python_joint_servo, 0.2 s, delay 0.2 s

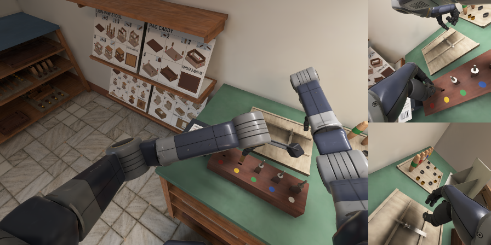R joints 31 64 -44 40 1 -108 106, 557 -482 103, -2 -4 -100, -46 -89 5, 23, tips 15 28 125, 23 66 125, 6 66 125, -10 40 66, -22 39 60. L joints -17 59 -61 82 24 -89 54, 429 -189 146, -5 0 -100, -90 44 5, 0, tips 15 -36 124, 17 -51 125, 6 -45 62, -10 -43 56, -22 -42 51. Torso joints 572. Base. Camera 112 1 649, 65 3 -76, 4 -100 0
right.servo_j([0.537, 1.117, -0.776, 0.703, 0.015, -1.889, 1.843])
right.gripper.move(0.023)
right.move_thumb(0.015, 0.028, 0.125)
right.move_index(0.023, 0.066, 0.125)
right.move_middle(0.006, 0.066, 0.125)
right.move_ring(-0.010, 0.040, 0.066)
right.move_little(-0.022, 0.039, 0.060)
left.servo_j([-0.294, 1.023, -1.069, 1.426, 0.426, -1.546, 0.935])
left.gripper.move(0.000)
left.move_thumb(0.015, -0.036, 0.124)
left.move_index(0.017, -0.051, 0.125)
left.move_middle(0.006, -0.045, 0.062)
left.move_ring(-0.010, -0.043, 0.056)
left.move_little(-0.022, -0.042, 0.051)
torso.move(0.572)
base.move(0.000, 0.000, 0.000)

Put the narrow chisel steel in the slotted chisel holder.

right.move_index(0.023, 0.065, 0.125)
right.move_little(-0.021, 0.039, 0.059)
left.servo_j([-0.292, 1.004, -1.078, 1.423, 0.408, -1.532, 0.945])
left.move_thumb(0.018, -0.050, 0.120)
left.move_index(0.018, -0.043, 0.122)
left.move_ring(-0.010, -0.043, 0.055)
left.move_little(-0.021, -0.041, 0.051)
